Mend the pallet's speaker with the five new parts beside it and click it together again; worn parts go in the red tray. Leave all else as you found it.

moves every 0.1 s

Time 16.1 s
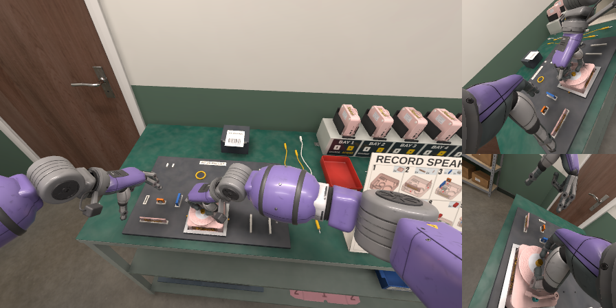C545 R479643330500600500410500544013t517527606i517566608m506543575r490540566e565576288 L438622328500600500446500416096t515512623i523394624m506394625r490460566e383561247 E505545

hold
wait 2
Rt500504500i500496500
R500500499t500505500i500495500
hold
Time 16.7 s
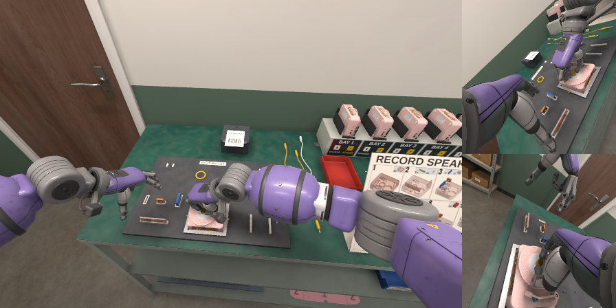C545 R479643330500600500410500544007t517531606i518563608m506543575r490540566e565576288 L438622328500600500446500416096t515512623i523394624m506394625r490460566e383561247 E505545

Ri500495500
Rt500501500i500495500
Rt500502500i500495500
Rt500498500i501495500
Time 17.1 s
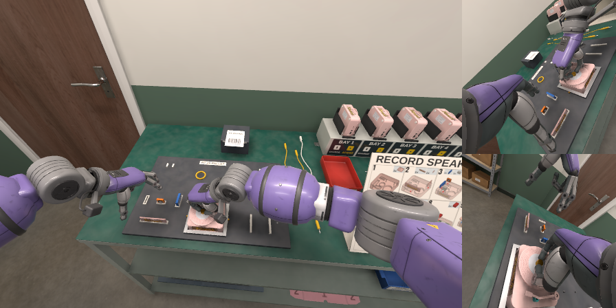C545 R479643330500600500410500544004t517532607i518559608m506543575r490540566e566576288 L438622328500600500446500416096t515512623i523394624m506394625r490460566e383561247 E505545

Rt501505497i501494497m500500499r500500499
Rt502515492i503487492m500500497r500500497
Rt503523487i504482486
Rm500500497r500500497
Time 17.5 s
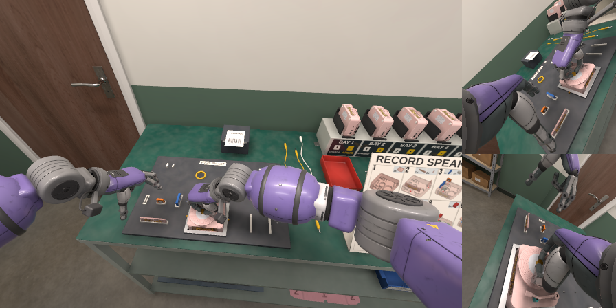C545 R479643330500600500410500544002t518534606i518557608m506543572r490540563e566576288 L438622328500600500446500416096t515512623i523394624m506394625r490460566e383561247 E505545

R500498500t503522487i505479486m500500497r500500497
R500496500i505479485m500500497r500500497
R500494500m500500497r500500497
R500493500
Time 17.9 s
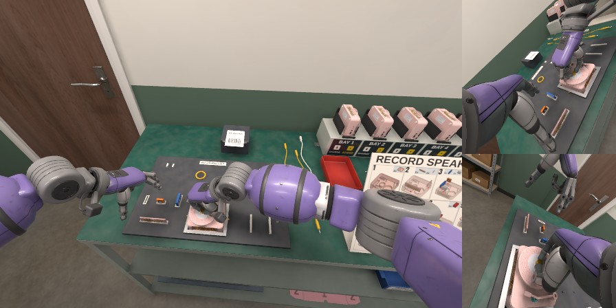C545 R480642330500600500410500544002t518534606i518557608m506543568r490540560e566575288 L438622328500600500446500416096t515512623i523394624m506394625r490460566e383561247 E505545

R500494500t502522486m500500497r500501497
R500494501
R500493501m500500497
R500491501m500501498r499501499
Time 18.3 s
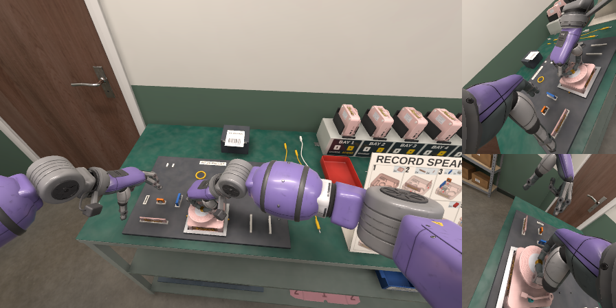C545 R480639331500600500410500544001t518535607i518557609m506543565r490541557e567574289 L438622328500600500446500416096t515512623i523394624m506394625r490460566e383561247 E505545

R500495499
R499495499
R500495500m500501499r500501499
R500494500
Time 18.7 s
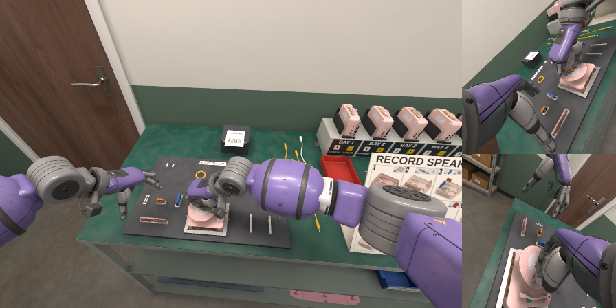C545 R480637330500600500410500544002t518535607i518557609m506545563r489543556e567574289 L438622328500600500446500416096t515512623i523394624m506394625r490460566e383561247 E505545

R500493500
R500490500
R500488500
R500488500
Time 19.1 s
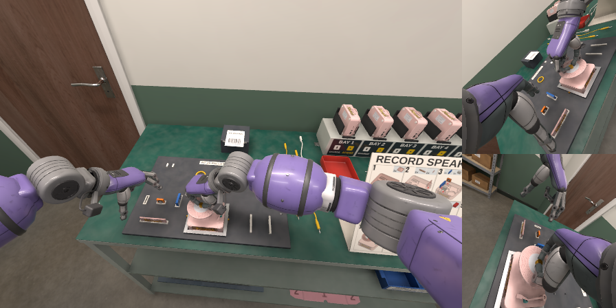C545 R479632330500600500410500544002t518535607i518557609m506545563r490543556e568572290 L438622328500600500446500416096t515512623i523394624m506394625r490460566e383561247 E505545

hold
R500498500
hold
hold
R514500510501499500500
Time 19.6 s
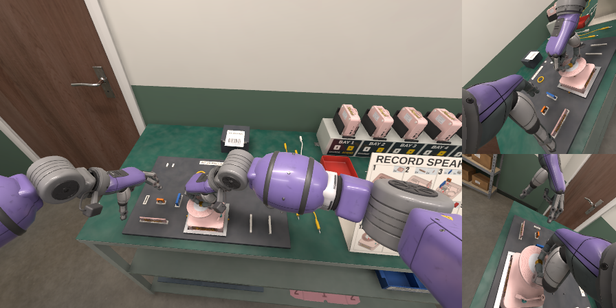C545 R480631330500600500410500544002t518535607i518557609m506545563r490543556e568571290 L438622328500600500446500416096t515512623i523394624m506394625r490460566e383561247 E505545

R528500522503499500500
R543500534504500500500
R549500538505500500500
R555502542505500500500
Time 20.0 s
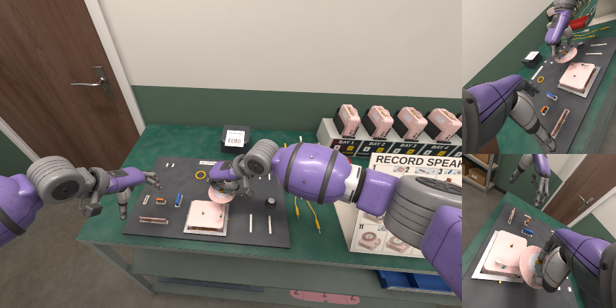C545 R497631344500600506410497543002t518535607i518557609m506545563r490543555e576568289 L438622328500600500446500416096t515512623i523394624m506394625r490460566e383561247 E505545

R551507539505500500500
R536524527
R519540514502500499500e489513497
R505543504
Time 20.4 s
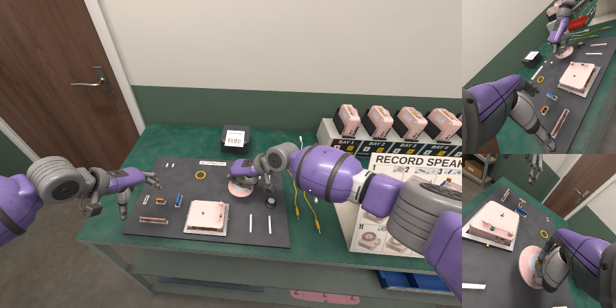C545 R510640354500600509410496543002t518535607i518557609m506545563r490543555e577570288 L438622328500600500446500416096t515512623i523394624m506394625r490460566e383561247 E505545

R501534501
R499521499
R500512500
R499505501i505478483
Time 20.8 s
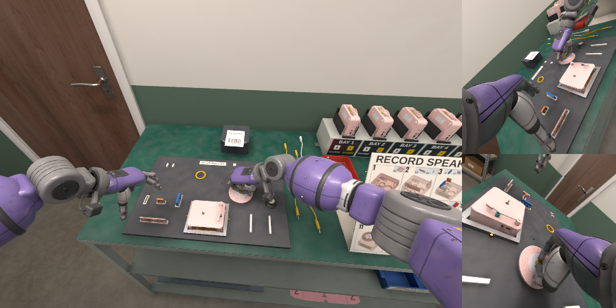C545 R510650355500600510410496543002t518535607i518557609m506545563r490543555e572574287 L438622328500600500446500416096t515512623i523394624m506394625r490460566e383561247 E505545

R500505500
hold
hold
hold
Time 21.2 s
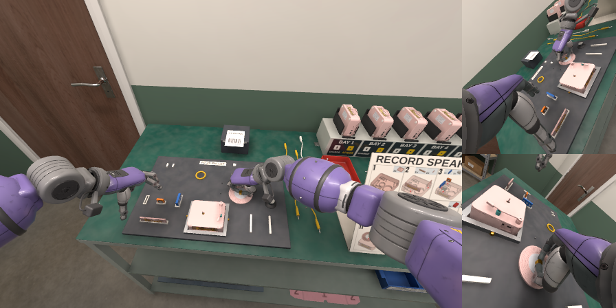C545 R510651354500600510410496543002t518534607i519557609m506545563r490543555e572575286 L438622328500600500446500416096t515512623i523394624m506394625r490460566e383561247 E505545

R500500500t501517490i503483488
Rt500506497i501493496
Rt500499500i499500500
Rt500498500i499501500
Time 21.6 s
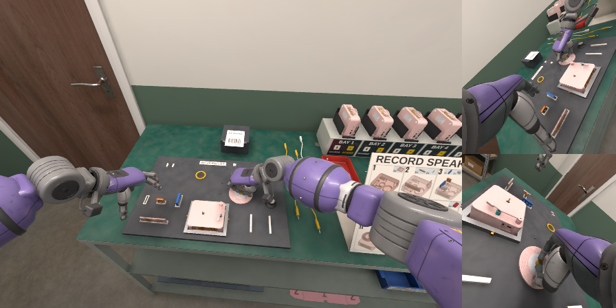C545 R510651354500599510410496543004t518533607i518558609m506545563r490543555e572575286 L438622328500600500446500416096t515512623i523394624m506394625r490460566e383561247 E505545

Rt500498500i500502500
Rt500498500i500502500
Rt500495500i500507499m500499502r500499502
Rt500493501i499508499m500499505r500499505
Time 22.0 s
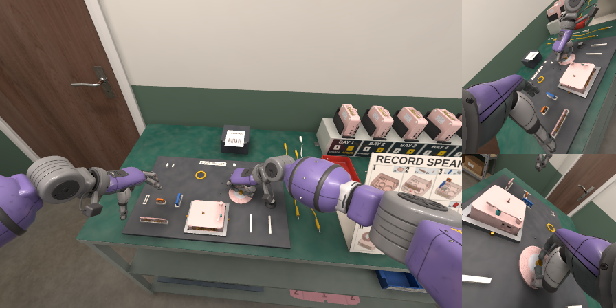C545 R510651354500599510410496543011t518529607i518564608m506544564r490542557e572575286 L438622328500600500446500416096t515512623i523394624m506394625r490460566e383561247 E505545

Rt500496500i500505499m500498507r500497506
Rt500500499i500501499m500499507r500498506
Rm500500506r500499505
R500497500
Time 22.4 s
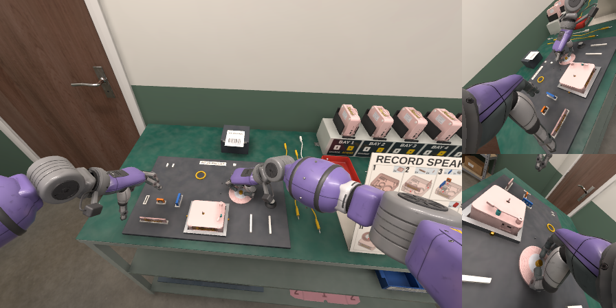C545 R510651354500600510410496543013t518527606i518566607m506543573r490540564e572575286 L438622328500600500446500416096t515512623i523394624m506394625r490460566e383561247 E505545

R500492500r500500502
R500479500500500501500
R499468499500502501500
R495460496500506501500
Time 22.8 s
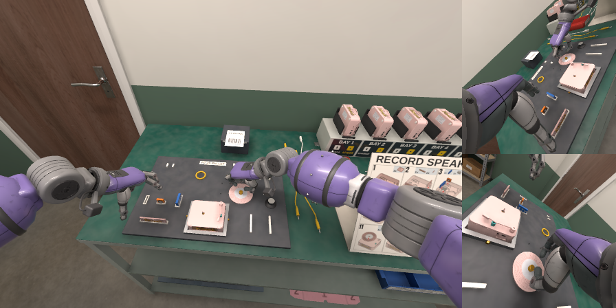C545 R510642354500599510411495545013t518527606i518566607m506543574r490540566e576572287 L438622328500600500446500416096t515512623i523394624m506394625r490460566e383561247 E505545

R489462490499512501500
R483475484499520502500
R478488480499528502500
R476497478499531503500
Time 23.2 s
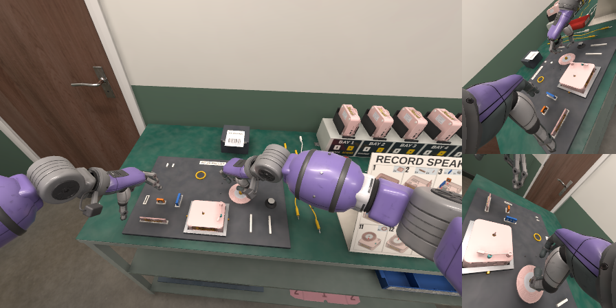C545 R502633347501600509428494569013t518527606i518566607m506543574r490540566e581571285 L438622328500600500446500416096t515512623i523394624m506394625r490460566e383561247 E505545

R474497478499533503500
R475499479499533503500
R474498479500533502500
R474499477500533502500
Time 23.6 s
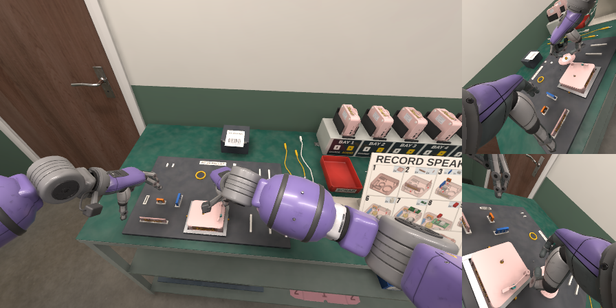C545 R492632338500600508466493594013t518527606i518566607m506543574r490540566e571583280 L438622328500600500446500416096t515512623i523394624m506394625r490460566e383561247 E505545

R475499477500532502500
R476500478499530502500
R479500482499526501500
R487501489500517501500
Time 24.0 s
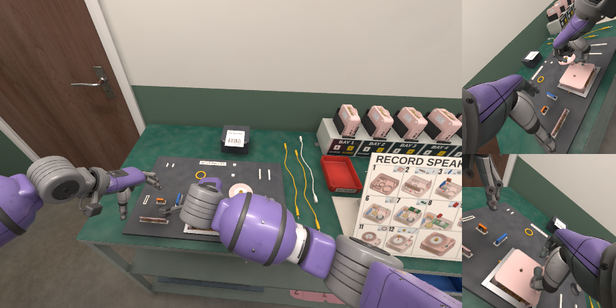C545 R483632330500600506506494600013t518527606i518566607m506543574r490540566e554591275 L438622328500600500446500416096t515512623i523394624m506394625r490460566e383561247 E505545

R495501495
hold
R500500500
Ri499500501
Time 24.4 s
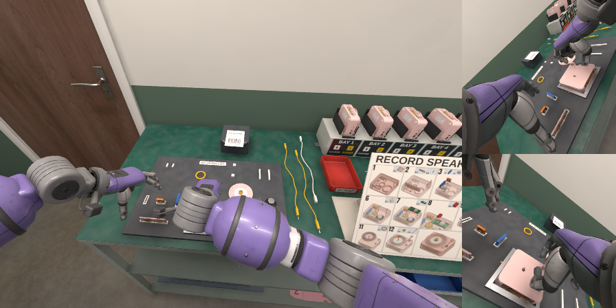C545 R483632330500600507508493599013t518527606i518566607m506543574r490540566e552592274 L438622328500600500446500416096t515512623i523394624m506394625r490460566e383561247 E505545

Rt500497505i499504507m500500505
Rt500487514i500516515m499505523
Rt499473518i502529516m498527543
Rt498467511i504532508m499552543
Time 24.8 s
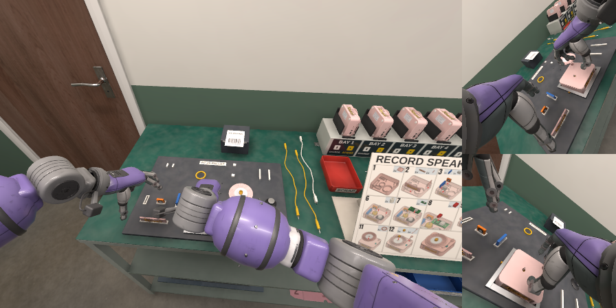C545 R483632330500600507508493599040t518513621i517585624m505550601r490540566e552592274 L438622328500600500446500416096t515512623i523394624m506394625r490460566e383561247 E505545

Rt499476502i506517501m499554524
Rt498487498i505508499m502535506
Rm502515500
hold
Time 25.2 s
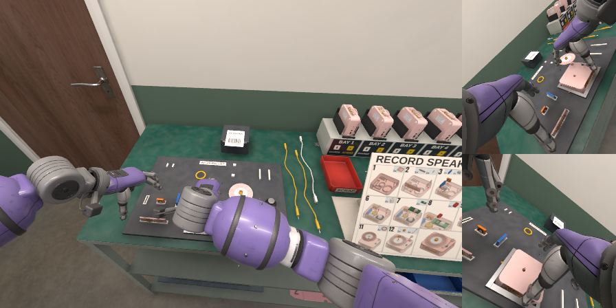C545 R483632330500600507508493599096t515488623i524605624m506605626r490540566e552592274 L438622328500600500446500416096t515512623i523394624m506394625r490460566e383561247 E505545

hold
R501509500499500499500t500501500 Lt500497501i500506501m500503500
R501517500 Lt500491501i500512501m500509500
R500521500e501502498 Lt500488501i500514501m500512500
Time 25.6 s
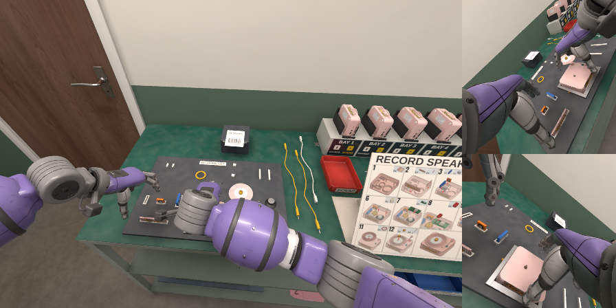C545 R483636330501600506508494599096t515489623i524606624m506606626r490540566e551593273 L438622328500600500446500416088t515506624i523404626m506400625r490460566e383561247 E505545

R500520500500499500500 Lt500488500i501512500m500512500
R501518500 Lt500489500i501511500m500512500
R501515500 Lt500488500i500511500m500512500
R500509500 Lt500486500i500511500m500512500
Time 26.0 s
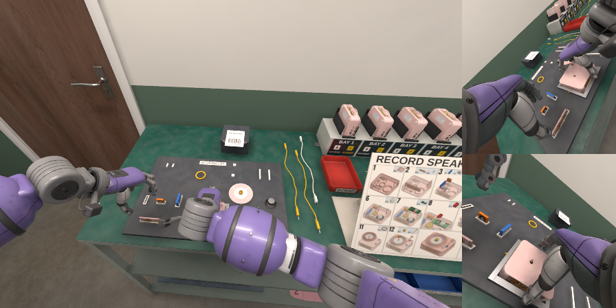C545 R483643330501600506507494600096t515489623i524606624m506606626r490540566e551594272 L438622328500600500446500416058t515491624i524419626m506416625r490460566e383561247 E505545

Lt500488500i500512500m500512500
Lt500490500i500512500m500512500
Lt500491500i500513500m500512500
Lt500491500i500506500m500512500
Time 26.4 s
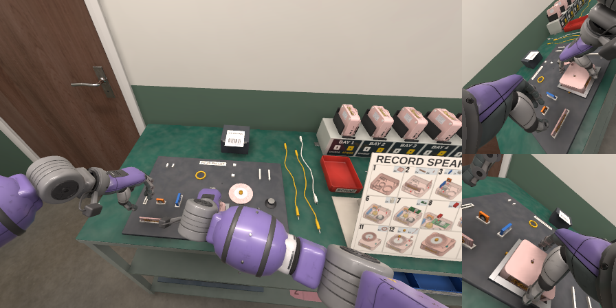C545 R483643330501600506507494600096t515489623i524606624m506606626r490540566e551594272 L438622328500600500446500416032t515479624i524433626m506430625r490460566e383561247 E505545

Lt500490500i500506500m500505500
Lt500491500m500505500
Lt500496500m500504500
Li500502499m500502499
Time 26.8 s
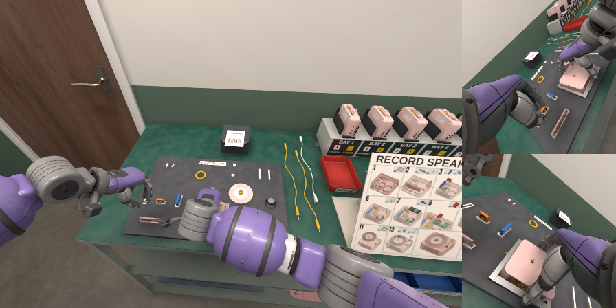C545 R483643330501600506507494600096t515489623i524606624m506606626r490540566e551594272 L438622328500600500446500416015t515468625i524439626m506438626r490460566e383561247 E505545

Lt501491497i499505498m500505498r500500498
Lt501483494i498508497m500508497r500500497
Rt500509501i500493501m500496499 Lt500501501i500499501m500499501r500500501
Rt500510501i500492501 Lm500496502r500500502
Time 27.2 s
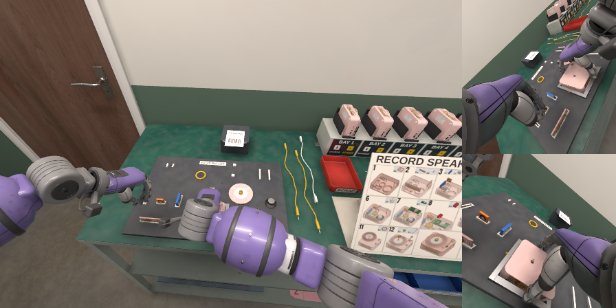C545 R483643330501600506507494600093t515494624i524601625m506603625r490540566e551594272 L438622328500600500446500416004t516461623i523442625m506442624r490460565e383561247 E505545

Rt500509501i500493501m500495500 Lt499509503
Rt500502500i500495500m500494500
Ri501500500m500494500 Li500499500
Rm500495500
R500500500t500509502i500496501
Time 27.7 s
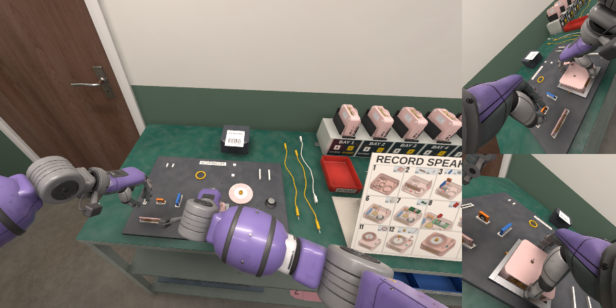C545 R483643330501600506507494600087t515496624i524598625m506597625r490540566e551594272 L438622328500600500446500416013t515467625i524440626m506439626r490460566e383561247 E505545

Rt501535500i499483502m500485500r500501498
Rt504558490i498471500m500473497r500500497
Rt505567482i498465498m499468494
Rr500500497
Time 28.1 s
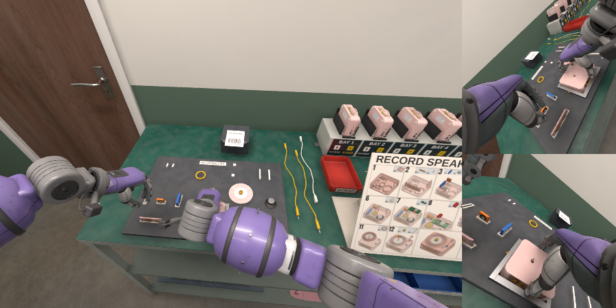C545 R483643329501600506507494600082t515500625i524597626m506597625r490540563e551594272 L438622328500600500446500416013t515467625i524439626m506439626r490460566e383561247 E505545

R500499501m499467494r500500497
R500498501t505564482
R500496501r500501497
R500495501
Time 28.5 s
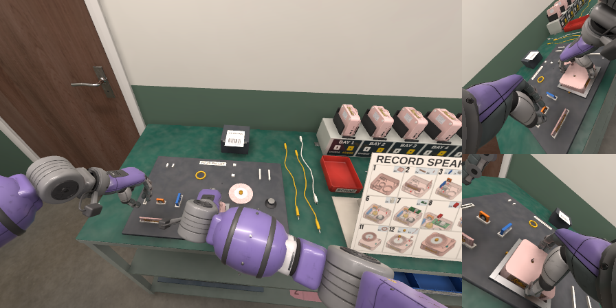C545 R483643329501600506507494600082t515500625i524597626m506597625r490541559e551594272 L438622328500600500446500416013t515467625i524439626m506439626r490460566e383561247 E505545

R500494501
R500493501r500501498
R500491501
R500496499
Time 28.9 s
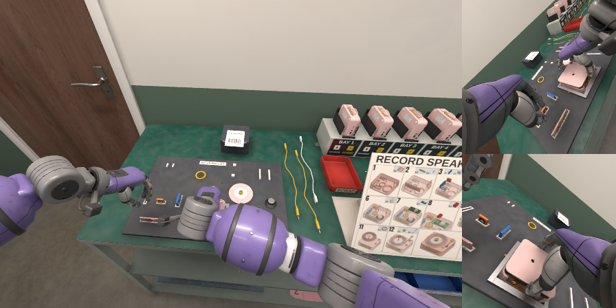C545 R483641330501600507507493600082t515501624i525597625m506597625r490542557e551593273 L438621328500600501446500416013t515467625i524439626m506439626r490460566e383561247 E505545

R500497500
R500495500
R500492500
R500491500
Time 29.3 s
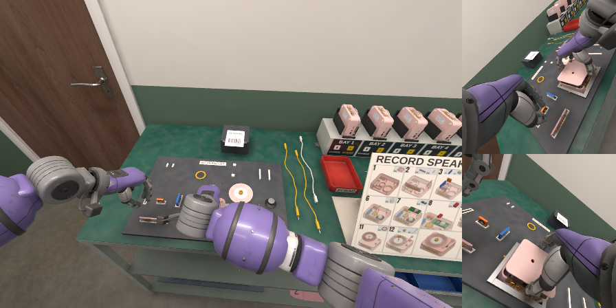C545 R483639330501600506507494600082t515501624i525597625m506597625r490542556e551593273 L438622328500600500446500416013t515467625i524439626m506439626r490460566e383561247 E505545

R500489500
R500488499
R500486500
R500486500
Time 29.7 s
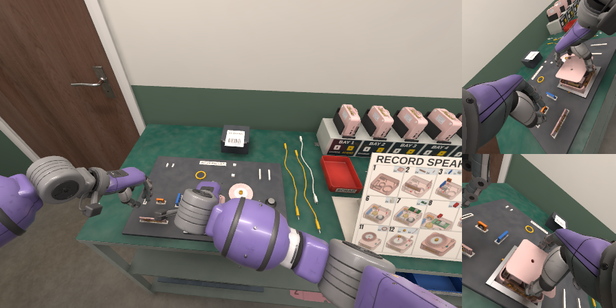C545 R483634329501600506507494600082t514500624i525597625m506597625r490542556e552592274 L438622328500600500446500416013t515467625i524439626m506439626r490460566e383561247 E505545

hold
R500497500
hold
hold
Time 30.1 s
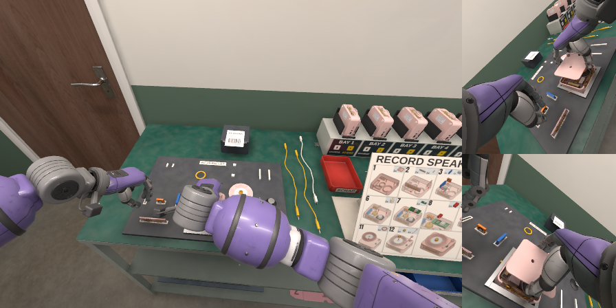C545 R483632330501600506507494600082t514500624i525597625m506597625r490542556e552592274 L438622328500600500446500416013t515467625i524439626m506439626r490460566e383561247 E505545

R512501511e510495504
R525502522499500500500e519492507
R540502534e527490508
R545503539e529490507
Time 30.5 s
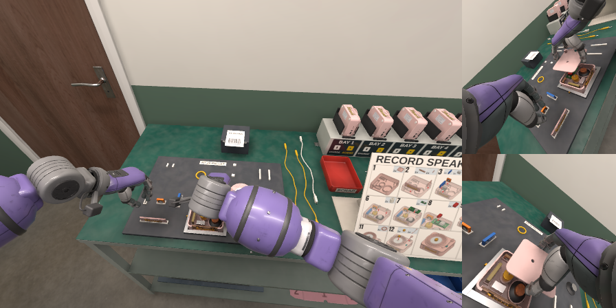C545 R492632337501600505507495600082t515501624i525597625m506597625r490542556e558590277 L438622328500600500446500416013t515467625i524439626m506439626r490460566e383561247 E505545

R549502543499501501500e528487508
R549503543
R551502545499500500500
R549503543
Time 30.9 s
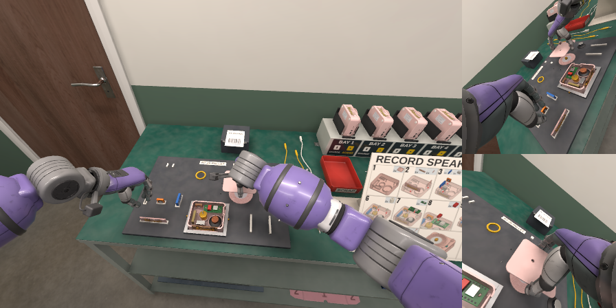C545 R512634355500600503508497600081t515501624i525597625m506597625r490542556e568584280 L438622328500600500446500416013t515467625i524439626m506439626r490460566e383561247 E505545

R549502544
R547504541500500500500
R540513535
R529523525
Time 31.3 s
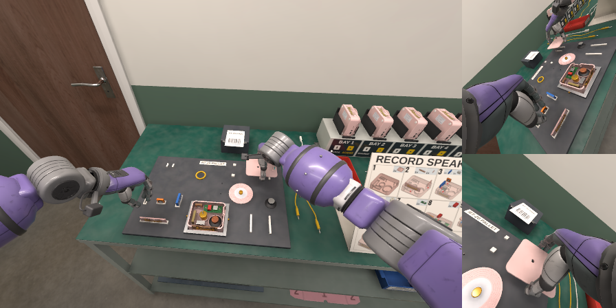C545 R531636372501600502508497600081t515501624i525597625m506597625r490542556e571579284 L438622328500600500446500416013t515467625i524439626m506439626r490460566e383561247 E505545

R514528512500500500500
R504527504
R499520500
R499512499
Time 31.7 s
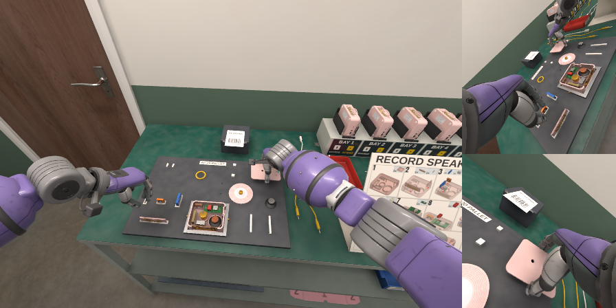C545 R535646375500600502507498600082t514500624i525597625m506597625r490542556e566579285 L438622328500600500446500416013t515467625i524439626m506439626r490460566e383561247 E505545

R499507500
R499506499
R499503500
hold
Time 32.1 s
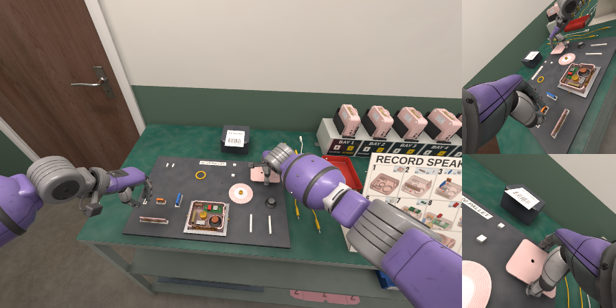C545 R534649375501600502508498600082t514500624i525597625m506597625r490542556e565580285 L438622328500600500446500416013t515467625i524439626m506439626r490460566e383561247 E505545

R500500500
hold
Rt504549491i497473500m500474497r500501499 L502501500500499500500
Rt501517500i499491501m500491500r500501500 L513504499500495500500
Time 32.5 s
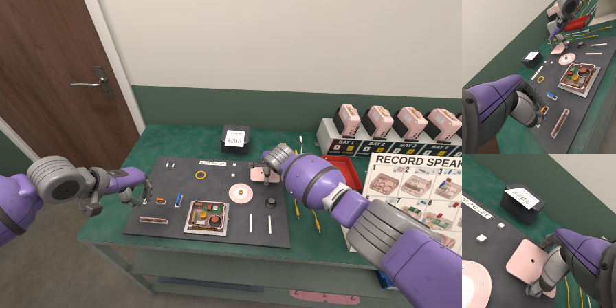C545 R534649375501600502508497600082t515500624i524597625m506597625r490543556e565580285 L438622328500600500446500416013t515467625i524439626m506439626r490460566e383561247 E505545

Rt500499500i500501500m500501500r500499500 L527508498500491500500
Ri501501500r500499501 L542511498500486500500
Rt500499500i501501500m500501500 L550513499500482500500
Rt500499500i500502500m500502500 L555514499500480500500
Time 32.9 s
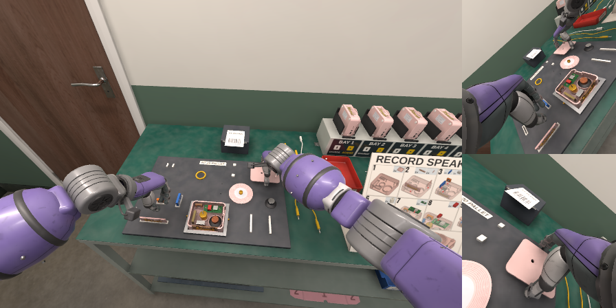C545 R534649375501600502508498600087t515497624i525599625m506599625r490542557e565580285 L451625327500600500459500409013t515467625i524439626m506439626r490460566e393577249 E505545

Rt500495500i500505500m500505500r500500501 L554513499500480500500
Rt500491499i499506499m500507500r500499505 L551513498500481500500
R500497500t500494499i499503499m500504500r500498506 L543513498501484500500
R500483499i499499500m500501500r500499506e512494501 L527515499501490501500
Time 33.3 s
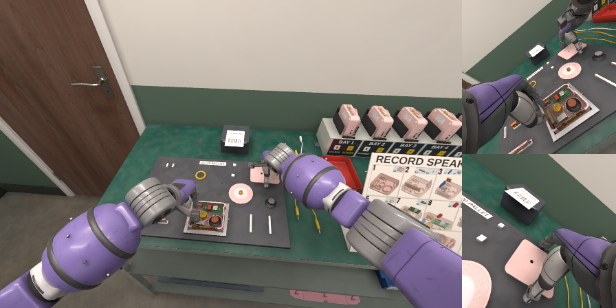C545 R534648375501600502508498600096t515489623i524604625m506606625r490541561e565580285 L473631327500600500488500401013t515467625i524439626m506439626r490460566e414595253 E505545

R500468495500500501500m500499500r500500504 L515518499500495501500
R498463477500495501500 L505513499
R496468455499489500500r500500502 L501507499
R495475438498484500500t500500501
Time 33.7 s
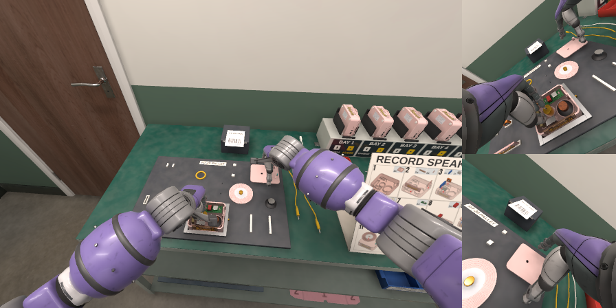C545 R534635367500600503501497600096t515489623i523600626m506605625r490541565e578579280 L477637326500600500492500400013t515467625i524439626m506439626r490460566e419598252 E505545

R494479433498483500500e548499468
R493483431498483500500e543495470
R493484433498483500500e538492471
R494485438498484500500
